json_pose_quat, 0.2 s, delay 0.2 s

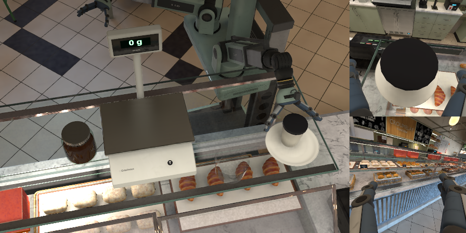R 657 -201 1251, 62 78 -7, 78 -59 21, 126, tips 0 -75 146, 12 74 147, -12 74 147. L 79 792 1405, 4 76 -64, 100 -5 0, 126, tips 0 102 126, 12 -102 129, -12 -103 129. Camera 765 1555 2711, -17 -57 -80, -96 29 0
{"right": {"position": [0.657, -0.201, 1.251], "rotation": [0.230, -0.620, -0.388, -0.642], "gripper": 0.126, "thumb": [0.000, -0.075, 0.146], "index": [0.012, 0.074, 0.147], "middle": [-0.012, 0.074, 0.147]}, "left": {"position": [0.079, 0.792, 1.405], "rotation": [0.290, -0.655, -0.627, -0.307], "gripper": 0.126, "thumb": [0.000, 0.102, 0.126], "index": [0.012, -0.102, 0.129], "middle": [-0.012, -0.103, 0.129]}}

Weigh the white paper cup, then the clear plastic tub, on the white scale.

{"left": {"position": [0.083, 0.762, 1.438], "rotation": [0.307, -0.693, -0.589, -0.279], "thumb": [0.000, 0.083, 0.140], "index": [0.012, -0.081, 0.142], "middle": [-0.012, -0.083, 0.141]}}
